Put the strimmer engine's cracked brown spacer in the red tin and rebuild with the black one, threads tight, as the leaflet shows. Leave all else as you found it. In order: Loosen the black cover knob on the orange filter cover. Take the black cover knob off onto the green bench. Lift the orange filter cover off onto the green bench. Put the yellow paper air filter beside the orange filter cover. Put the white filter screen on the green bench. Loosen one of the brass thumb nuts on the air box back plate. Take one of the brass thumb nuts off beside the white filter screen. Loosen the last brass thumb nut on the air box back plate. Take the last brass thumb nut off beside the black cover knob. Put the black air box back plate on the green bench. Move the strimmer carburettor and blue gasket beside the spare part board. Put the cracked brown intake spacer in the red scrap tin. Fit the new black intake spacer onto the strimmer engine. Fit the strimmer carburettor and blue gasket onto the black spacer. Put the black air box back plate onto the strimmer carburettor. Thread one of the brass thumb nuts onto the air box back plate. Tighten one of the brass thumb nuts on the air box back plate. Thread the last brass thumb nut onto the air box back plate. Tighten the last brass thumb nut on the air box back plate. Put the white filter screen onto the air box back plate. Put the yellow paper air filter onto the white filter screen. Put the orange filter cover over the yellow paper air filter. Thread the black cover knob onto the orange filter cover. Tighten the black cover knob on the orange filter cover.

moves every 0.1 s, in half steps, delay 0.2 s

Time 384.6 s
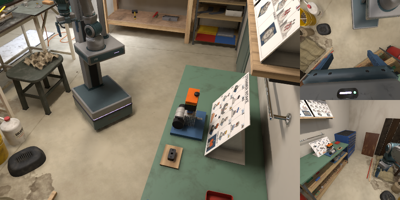C540 R360674634499600500580501560110e367610722

hold
B502500496
B506500485
B512500470
B518499455
R498500500 B524499443
B528498434
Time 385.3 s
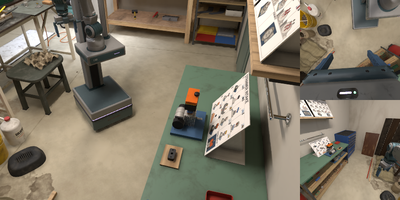C540 R356674632499600500583501555110e368610720

B530498428
B532498424
B532498425
B530498428
B527498434
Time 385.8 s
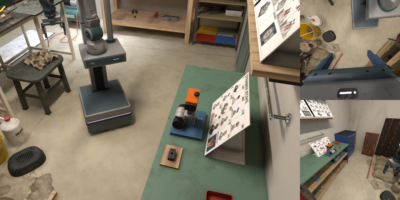C540 R338674626499600500595501532110e371610709

B524498444
B519499457
R500500500 B513499471
B507500485
R502500500 B504500496
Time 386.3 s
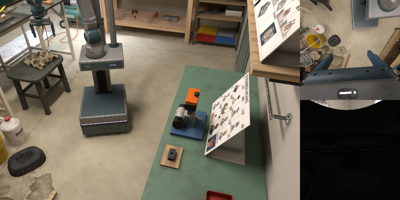C540 R322675624499600500599501512110e372610697

B506500501
B513500501
B522500500
B530500500
R500500498 B536500500
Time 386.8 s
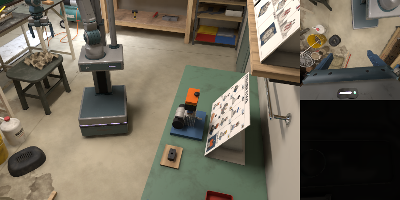C540 R321674621499600500599501510110e372610693

B542500500
B548500500
B553500500
B558500500
B563500500
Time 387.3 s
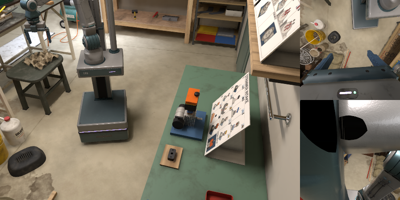C540 R324674596499600500599501510110e375610668

B567500500
B569500500
B571500500
B573500500
B574500500
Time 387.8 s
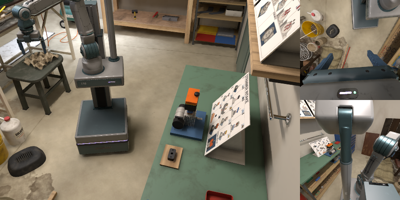C540 R327674561499600500599501510110e379610632

B574500500
B574500500
B573500500
B570500500
B567500500
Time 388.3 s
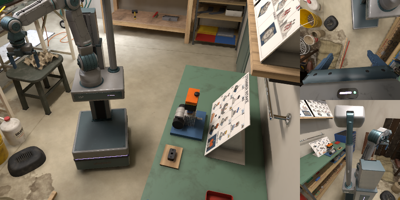C540 R331674525499600500599501510110e382610601

B564500500
B560500500
B555500500
B550500500
B544500500
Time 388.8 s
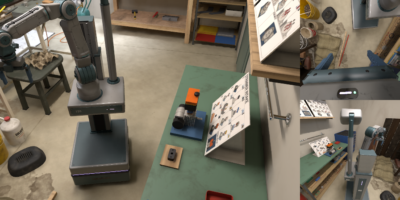C540 R335675489499600500599501510110e386610560

B538500500
B531500500
B524500500
B517500500
B510500500
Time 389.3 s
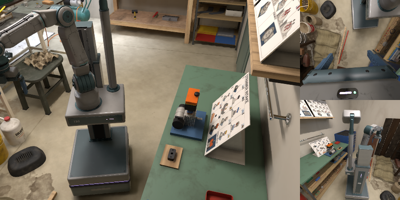C540 R337675471499600500599501510110e388610544

B504500501
B501500506
B502500514
B504500524
B506500533
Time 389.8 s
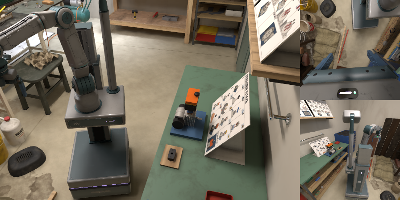C540 R338674466499600500599501511110e389610539

R502500498 B508500542
B510500550
B511500557
B512501563
B513501568
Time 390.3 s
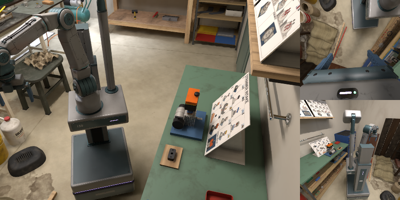C540 R352675454499600500597501525110e391610534

B514501573
B515501577
B515501582
R502500500 B516501584
B516501586
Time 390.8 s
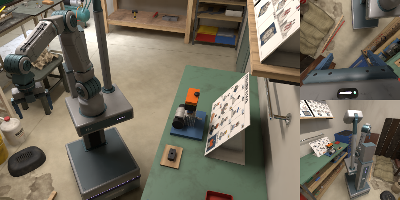C540 R380674438499600500587501549110e397610525

B516501586
B516501586
B516501584
B516501582
B515501578
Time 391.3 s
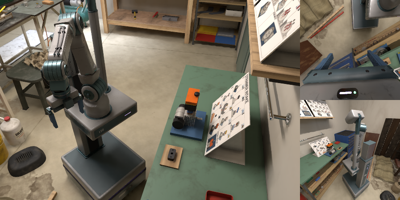C540 R417674429499600500568501573110e406610518

B514501574
B513501569
B512501563
B511501556
B509501548
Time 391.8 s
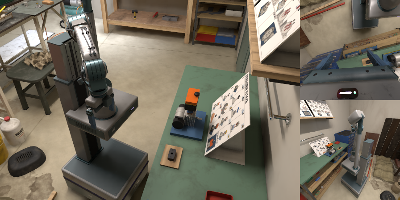C540 R451674431499600499546501589110e417610513

R498500498 B508501540
B506501531
B505501523
B503500514
R498500500
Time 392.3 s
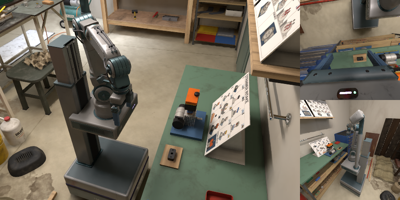C540 R469675436500600499531501595110e424610512

hold
hold
hold
hold
R510502506500510500460
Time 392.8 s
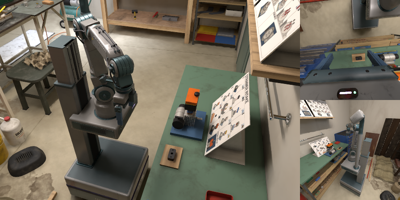C540 R471675437500600499530501596110e425610512

R522504514500524500460
R543508529500544500460
R561510543500562500471
R579514555500582500500
R591518564502596500500
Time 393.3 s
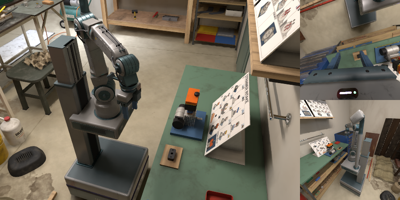C540 R477676441500600499551501586046e426610513

R599518568502600500500
R599518568500602500500
R597518568500602500500
R597518566500604500500
R599512566502604500500
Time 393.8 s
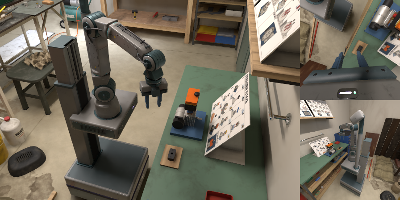C540 R502680458499600499599501516042e435609515

R599506568500604498500
R599498568500602498500
R599492568500602500500e569514529
R599486566500604500500e575518535
R597482566500602500500e573522537
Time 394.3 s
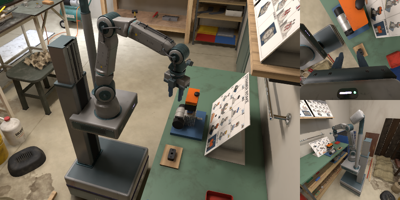C540 R528682476500600500571500429042e451611518

R587484558500594498500e569524535
R575492549500584500500
R555504537500570500500
R536516523500558500500
R516520510500540500500
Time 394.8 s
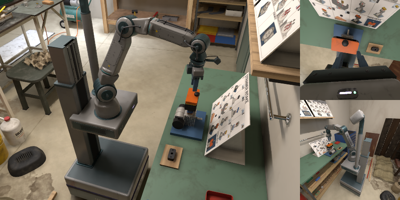C540 R553679492500600500488500401042e473618529

R506518504500524500500
R500510500
R500504500500502498500
R500500500
hold
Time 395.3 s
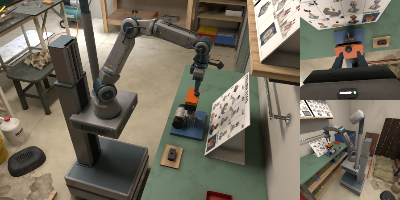C540 R555683493500600500468500405042e475619531

hold
R500504500500510500500e510506516
R502508500500520502500e525518540
R504516504502532502500e547538571
R504520502500540500500e562560593
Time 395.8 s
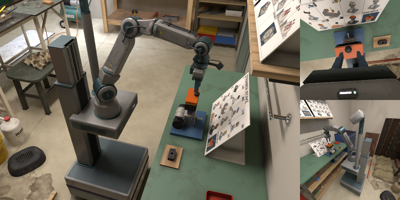C540 R555683493500600500463500407042e475620532

R504526504500538500500e560566587
R504536504500526500500e545554561
R502538500500514500500e529536535
R500532498e518522520
R500520498e510514510
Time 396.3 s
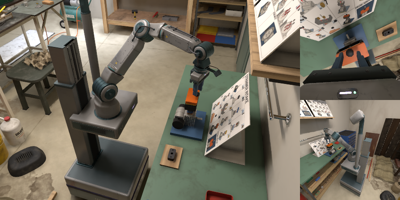C540 R556691494500600501439500421042e489633551

hold
hold
hold
hold
R500500500500500500475
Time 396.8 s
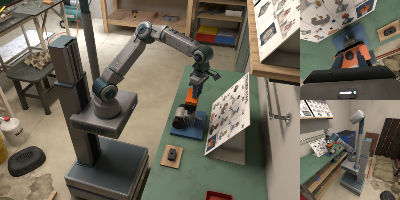C540 R556694494500600500438500422042e491636554

hold
hold
hold
R498500498498494500500
R498500498500466500500
R498500500500432500500
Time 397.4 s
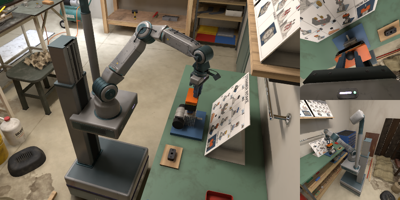C540 R556694494500600500438500421026e491636554

R498500500500402500500
R498500500500386500500
R498500500500380498500
R498500500500378498500e477472468
R498500500500378498500
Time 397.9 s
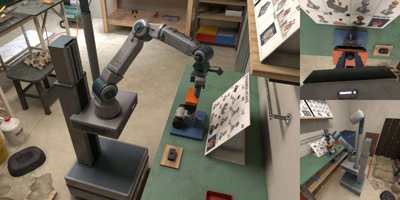C540 R556694494500600500509500400026e485629547

R498500500500378498500
R498500500500378498500
R498500500500378498500
R498500500500378498500
R498498502500378498500e482486474
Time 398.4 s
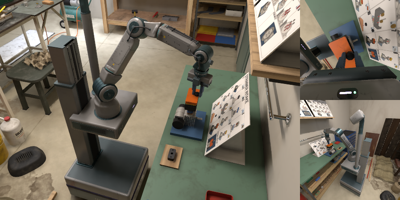C540 R556694495499600500593501463026e480623538

R498498502502378498500
R498498502502380498500
R498498502502380498500
R498498502502378498500
R498498502504378498500
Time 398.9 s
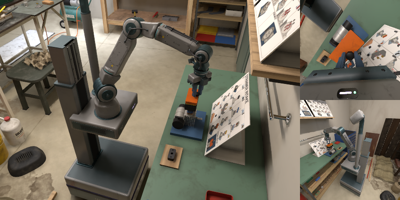C540 R556694494499600499581501559026e477621532

R498498502504380498500e490494482
R498498502504380498500
R498498502504380500500
R498498502504378500500
R498498502504378500500
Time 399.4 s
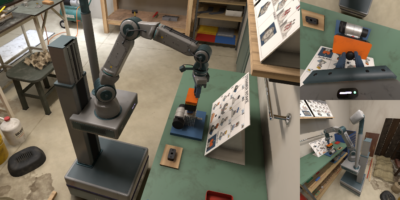C540 R556694494500600499484501599026e475619526

R498498502502380500500
R498498502502380502500
R498498502502380502500
R498498502502380502500e500500490
R498498502502378502500
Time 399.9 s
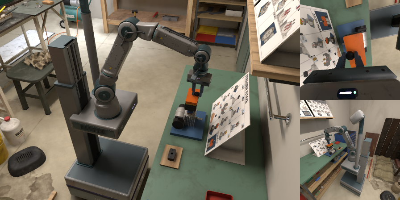C540 R556694494501600499402501519026e473618520

R498498500500380502500
R498498500500394500500
R498498500500414500500
R498498500500448502500
hold
